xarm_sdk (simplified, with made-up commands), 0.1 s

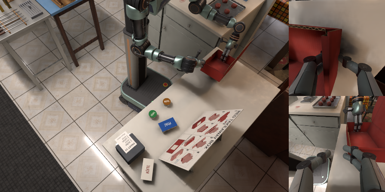R 399 -53 987, -2 78 -62, 100 1 -2, 30, tips 0 -24 145, 12 23 146, -12 23 146. L 530 166 864, 5 -52 -85, 8 85 -52, 3, tips 0 9 142, 12 -10 144, -12 -11 145. Base. Camera 587 -953 2024, -27 41 -87, 83 56 1
right.set_servo_cartesian([399.0, -52.7, 987.5, -178.5, -51.7, 89.2])
right.set_gripper_position(201)
right.move_thumb(0.0, -23.8, 145.0)
right.move_index(11.5, 23.1, 146.4)
right.move_middle(-11.5, 23.0, 146.4)
left.set_servo_cartesian([529.7, 165.7, 864.2, -148.9, 4.9, 177.9])
left.set_gripper_position(21)
left.move_thumb(0.0, 9.5, 142.2)
left.move_index(11.5, -10.2, 144.5)
left.move_middle(-11.5, -11.2, 144.7)
base.move(0.0, 0.0, 0.0)

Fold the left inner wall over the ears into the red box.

right.set_servo_cartesian([398.9, -52.3, 987.5, -178.5, -51.7, 89.2])
right.set_gripper_position(200)
right.move_thumb(0.0, -23.9, 145.0)
right.move_index(11.5, 23.8, 146.0)
right.move_middle(-11.5, 22.9, 146.2)
left.set_servo_cartesian([529.7, 162.4, 862.5, -156.1, 5.6, 177.3])
left.set_gripper_position(0)
left.move_thumb(0.0, 9.5, 143.2)
left.move_index(11.5, -9.2, 144.5)
left.move_middle(-11.5, -10.2, 144.7)
base.move(-0.1, 0.1, 0.0)
